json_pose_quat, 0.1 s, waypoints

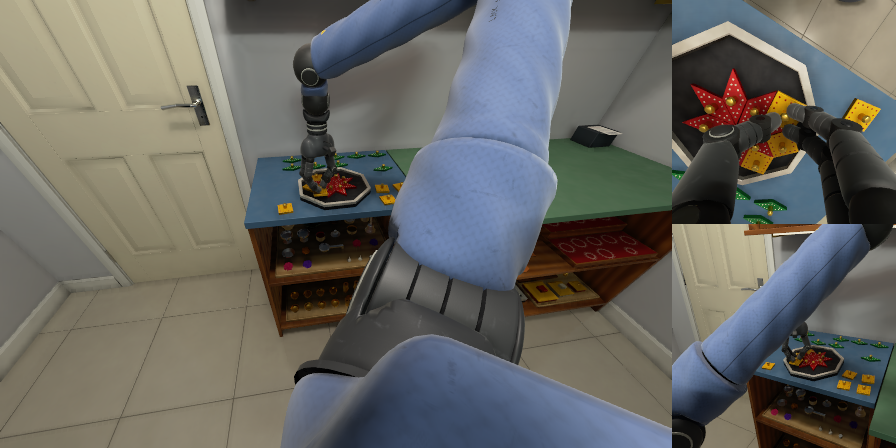R 471 -726 837, 1 1 -100, 50 86 1, 3, tips 0 -15 177, 15 13 178, -15 9 177. Base. Head -64 39. Camera 90 -85 1271, 34 -69 -63, -90 -44 0
{"arm": {"position": [0.471, -0.726, 0.837], "rotation": [0.002, 0.261, 0.965, 0.003], "gripper": 0.003, "thumb": [0.000, -0.015, 0.177], "index": [0.015, 0.013, 0.178], "middle": [-0.015, 0.009, 0.177]}, "base": [0.000, 0.000, 0.000], "head": [-1.112, 0.680]}

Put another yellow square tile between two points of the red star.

{"arm": {"position": [0.472, -0.726, 0.831], "rotation": [0.003, 0.263, 0.965, 0.003], "gripper": 0.001, "thumb": [0.000, -0.013, 0.175], "index": [0.015, 0.010, 0.178], "middle": [-0.015, 0.009, 0.178]}, "base": [0.000, 0.000, -0.001], "head": [-1.096, 0.680]}
